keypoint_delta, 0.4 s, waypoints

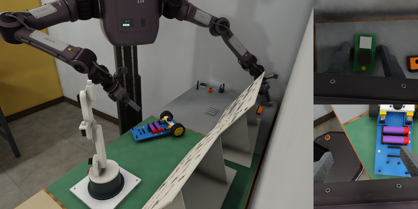R -116 399 802, 55 77 32, 50 0 -86, 110. L 693 528 1074, 37 87 -34, -68 0 -73, 50. Base. Camera 546, 0 45 89, 100 0 0

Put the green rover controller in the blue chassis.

R500500500500500500500500500 L501500501519500519483500481 B500500500
